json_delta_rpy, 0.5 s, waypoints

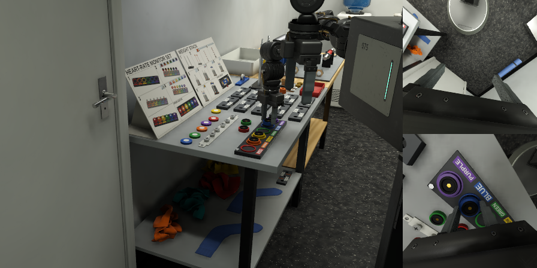R 227 -584 46, 0 0 -100, -50 87 0, 45. L 371 110 385, 0 0 -100, 0 100 0, 110. Base. Camera 696 990 656, -11 -92 -39, -99 11 2

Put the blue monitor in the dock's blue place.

{"right": {"position": {"x": -0.2, "y": 0.1, "z": -10.9}, "rotation": {"roll": -0.1, "pitch": -0.2, "yaw": -0.7}, "grip": 0.32}, "left": {"position": {"x": 0.0, "y": 0.2, "z": 0.0}}, "base": {"forward": -0.1, "left": 0.0, "turn_left": 0.0}}
